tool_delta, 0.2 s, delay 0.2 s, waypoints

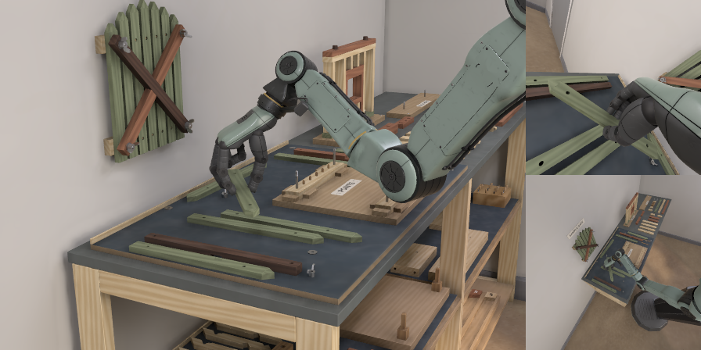R -55 467 1447, 0 100 -1, -99 -1 -17, 24, tips 20 34 149, 30 76 150, 8 77 149, -14 52 68. Base. Camera 580, -1 29 96, 100 2 0

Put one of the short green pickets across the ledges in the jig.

R485459495500499553486t502521494i500491497m500491496r500499500 B500500500
